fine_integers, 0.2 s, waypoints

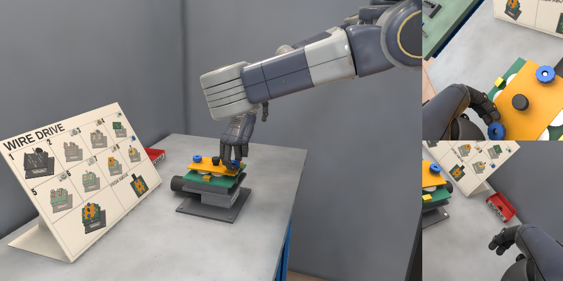R 443 -272 192, 0 0 -100, 94 34 0, 70, tips 15 5 124, 24 89 125, 7 89 125, -10 40 66, -21 39 60. L 421 0 139, -6 -21 -98, -26 -94 22, 28, tips 15 -25 124, 24 -68 125, 7 -69 126, -10 -40 66, -21 -39 59. Base. Camera 190 797 486, 34 -88 -33, -93 -35 0
44307,-27189,19233,18012,25726,3,6969,1499,453,12399,2401,8927,12525,652,8918,12485,-1020,4041,6601,-2126,3934,5972,42145,-18,13900,28960,-3863,-402,2829,1513,-2513,12438,2382,-6808,12518,663,-6875,12573,-988,-3997,6618,-2136,-3904,5943,0,0,0

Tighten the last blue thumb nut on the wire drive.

44311,-27133,19270,18006,25725,-6,7015,1507,462,12402,2401,8944,12524,655,8936,12487,-1024,4038,6599,-2091,3938,5987,42065,-46,13868,28960,-3830,-431,2805,1559,-2589,12429,2381,-6765,12514,666,-6891,12579,-990,-4001,6634,-2115,-3904,5944,-4,-1,-1
